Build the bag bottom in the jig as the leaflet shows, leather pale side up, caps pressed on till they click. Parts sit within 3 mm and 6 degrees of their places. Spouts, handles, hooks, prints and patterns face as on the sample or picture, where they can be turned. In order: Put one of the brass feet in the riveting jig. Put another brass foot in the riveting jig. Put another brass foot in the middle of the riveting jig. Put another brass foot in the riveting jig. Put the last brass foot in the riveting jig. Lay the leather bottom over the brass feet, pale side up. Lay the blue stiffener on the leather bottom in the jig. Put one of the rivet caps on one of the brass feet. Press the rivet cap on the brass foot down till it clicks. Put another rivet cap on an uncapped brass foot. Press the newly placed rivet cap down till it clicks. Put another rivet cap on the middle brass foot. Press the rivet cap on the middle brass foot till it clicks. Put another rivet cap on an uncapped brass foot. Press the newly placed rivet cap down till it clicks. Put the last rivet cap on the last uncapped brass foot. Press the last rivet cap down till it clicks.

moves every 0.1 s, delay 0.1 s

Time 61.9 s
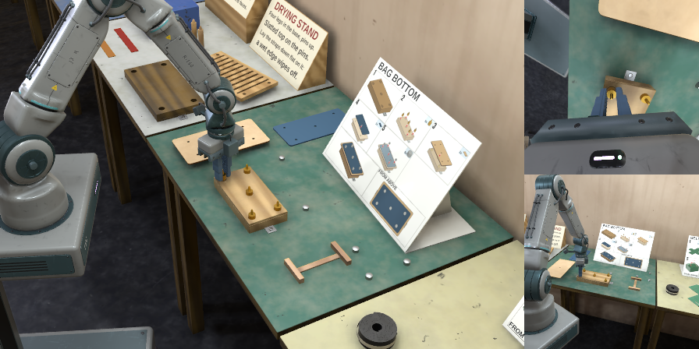C536 R477761598500600500572500570016e426632585

R500502500
hold
hold
R500502500500500500511
hold
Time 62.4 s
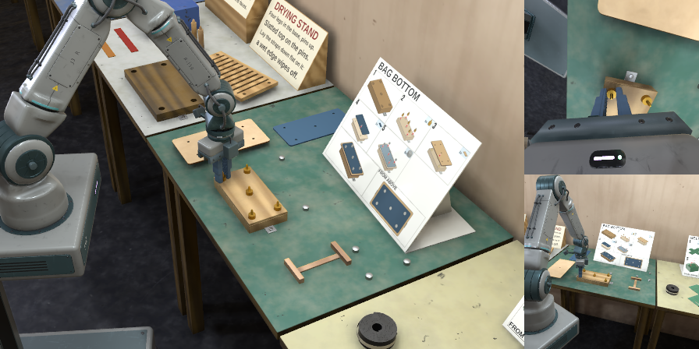C536 R478762598500600500572500570016e426632585

hold
hold
R500496500
R499486500
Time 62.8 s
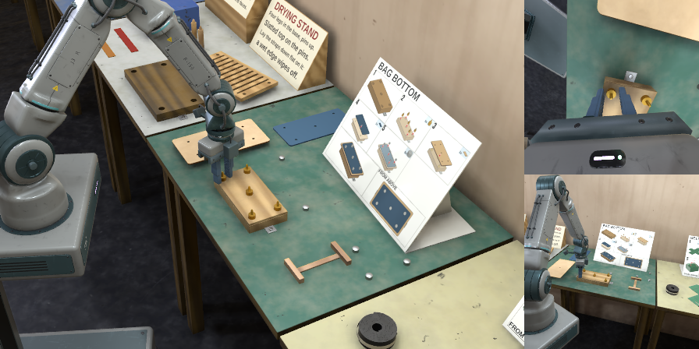C536 R478761598500600500572500570027e426632585

R500474500500500500522e484487496
R500464499e479483493
R500464500500500500537
R500472499
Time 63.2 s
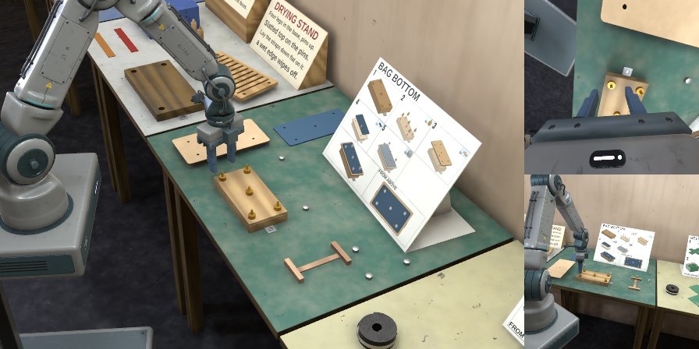C536 R478748598500600500572500570065e418625582

R500483500
R500493500
hold
hold
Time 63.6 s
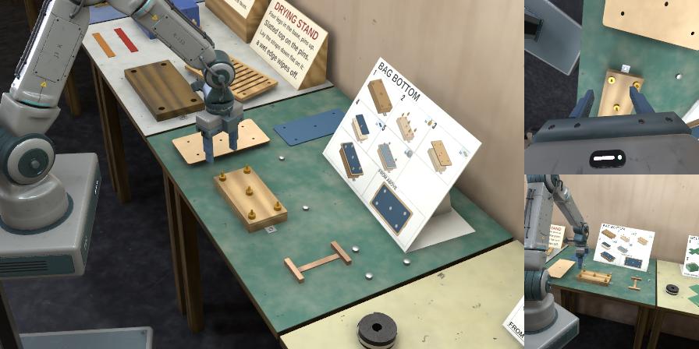C536 R477743598500600500572500570065e415623580

B499500501
B493500509
B480500523
B466499541
R497498501 B455498555
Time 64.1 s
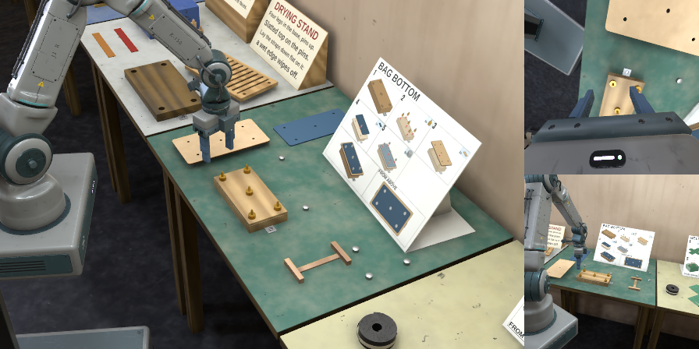C536 R470743602500600500569500572065e406624583

R498499501 B447497565
B442496568
B440496569
B443496565
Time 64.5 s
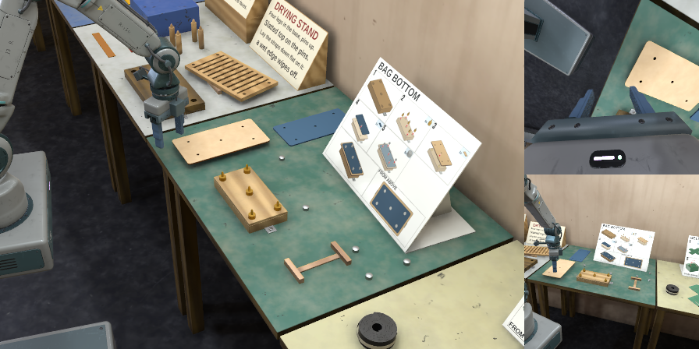C536 R433743619500600500553500585065e373624587

B450497557
B460498546
B472499531
B486499516
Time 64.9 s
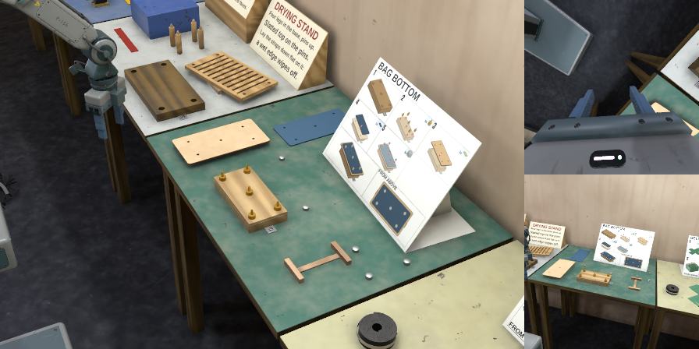C536 R400743627500600500539500592065e349624586

R503501499
R503501500
hold
hold
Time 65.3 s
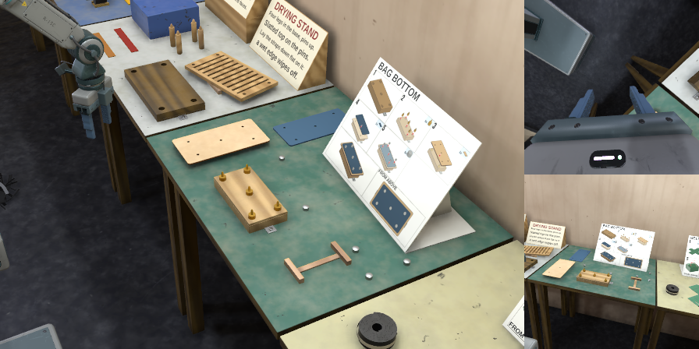C536 R398743627500600500537500593065e348624586

hold
hold
B500500500
R503501499500500499500
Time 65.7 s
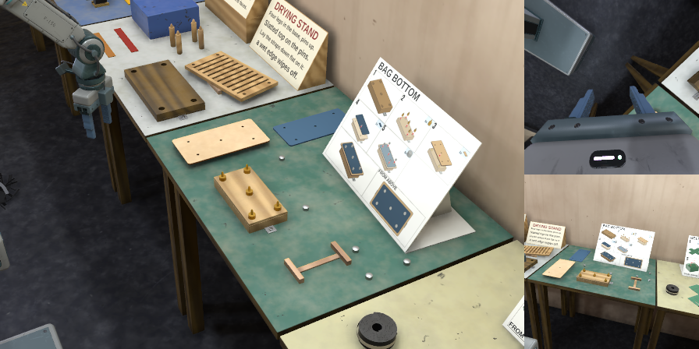C536 R398743627500600500537500593065e348624586

R510503498500501497500
R519506495501501494500e507502500
R528508493502501492500e512503499
R537510491502501489500e514505500
